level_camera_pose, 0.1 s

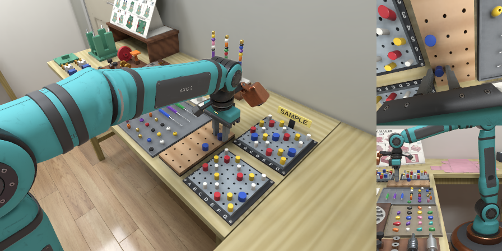R 77 547 593, 0 100 0, -66 0 75, 30. Camera 565, -4 65 76, 100 6 0
R519637398500600500434500575030

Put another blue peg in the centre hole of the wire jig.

R519637398500600500434500575000
